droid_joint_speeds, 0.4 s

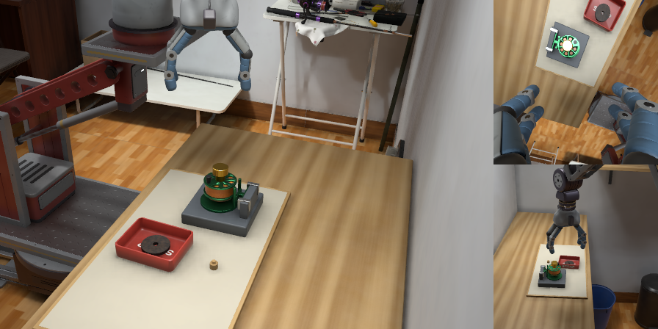R joints 49 29 100 0 51 106, 627 -424 225, 0 0 -100, -91 -42 0, 106, tips 18 -61 147, 18 61 147, -18 59 147, -18 -59 147. Torso joints 450. Base. Camera 964 -1209 561, -27 82 -51, 94 34 4

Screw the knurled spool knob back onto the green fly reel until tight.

[0.00, 0.00, 0.00, 0.00, 0.00, 0.00, 0.00, 0.000, -0.019, 0.000, 0.000, 0.021, 0.000, 0.000, 0.025, 0.000, 0.000, -0.025, 0.000, 0.000, 0.000, 0.000, 0.000]
